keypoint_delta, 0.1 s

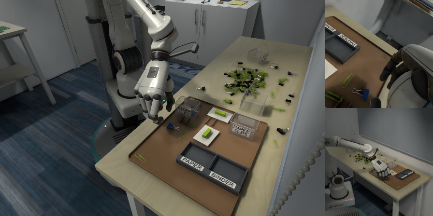R -6 456 529, 15 99 -7, -45 0 -89, 25, tips 23 34 155, 24 99 156, 9 62 105, -14 57 94, -31 55 85. Camera 507, -2 62 79, 100 3 0

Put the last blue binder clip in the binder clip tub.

R503510498495500493502500508t501506499i500496500m499500500r500500500l500500500
